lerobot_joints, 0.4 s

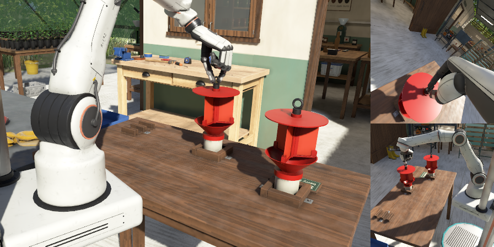R joints -30 26 78 -67 85 66, 695 205 1159, 5 -4 -100, 66 -75 6, 0, tips 11 53 175, 24 74 177, 9 62 97, -14 58 86, -31 57 78. Torso joints 577. Base. Camera -193 -709 1392, 60 74 -31, 78 -62 4
{"j1.pos": -30.0, "j2.pos": 25.6, "j3.pos": 77.8, "j4.pos": -66.6, "j5.pos": 85.3, "j6.pos": 65.9, "grip.pos": 0, "thumb_x.pos": 10.7, "thumb_y.pos": 52.7, "thumb_z.pos": 175.3, "index_x.pos": 24.3, "index_y.pos": 74.5, "index_z.pos": 177.3, "middle_x.pos": 9.4, "middle_y.pos": 62.3, "middle_z.pos": 96.7, "ring_x.pos": -14.0, "ring_y.pos": 58.4, "ring_z.pos": 85.9, "little_x.pos": -30.7, "little_y.pos": 57.0, "little_z.pos": 78.1, "t1.pos": 577.0, "forward.pos": 0.0, "left.pos": 0.0, "turn_left.pos": 0.0}

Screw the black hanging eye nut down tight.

{"j1.pos": -29.0, "j2.pos": 22.2, "j3.pos": 82.1, "j4.pos": -63.2, "j5.pos": 76.8, "j6.pos": 61.7, "grip.pos": 10, "thumb_x.pos": 19.8, "thumb_y.pos": 36.9, "thumb_z.pos": 177.3, "index_x.pos": 21.3, "index_y.pos": 96.0, "index_z.pos": 179.0, "middle_x.pos": 8.4, "middle_y.pos": 62.2, "middle_z.pos": 102.7, "ring_x.pos": -13.9, "ring_y.pos": 56.4, "ring_z.pos": 90.5, "little_x.pos": -30.6, "little_y.pos": 57.0, "little_z.pos": 80.3, "t1.pos": 577.2, "forward.pos": 0.1, "left.pos": 0.0, "turn_left.pos": 0.0}
